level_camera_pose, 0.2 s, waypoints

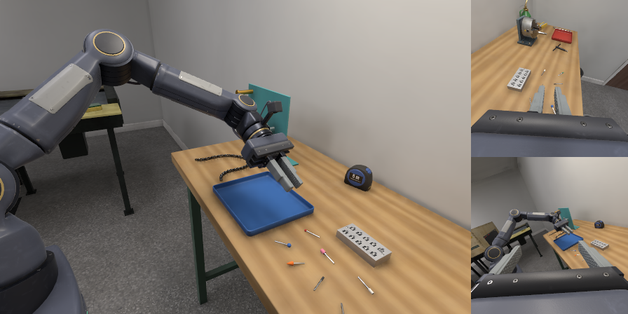R 93 114 41, -16 7 98, 95 29 14, 110. L 120 291 468, 49 49 -72, -81 -7 -59, 18. Camera 429, 0 44 90, 100 0 0
R523528260484507598595529514110 L530573367549549428419493441018

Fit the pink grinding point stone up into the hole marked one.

L539581361542557429415496447018
